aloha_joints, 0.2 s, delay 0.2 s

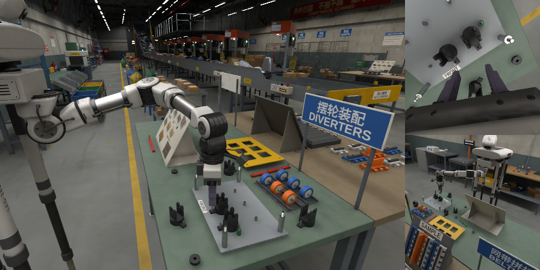R joints -11 104 99 88 76 82 -54, 715 -305 120, 1 0 -100, -37 -93 -1, 50. Torso joints 681. Base. Camera 513 -833 534, 29 89 -36, 95 -31 -1
[-0.188, 1.823, 1.726, 1.544, 1.323, 1.428, -0.937, 0.45, 0.681, 0.000, 0.000, 0.000]

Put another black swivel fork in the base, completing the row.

[-0.383, 1.831, 1.652, 1.925, 1.356, 1.411, -0.504, 0.45, 0.681, 0.000, 0.000, 0.000]
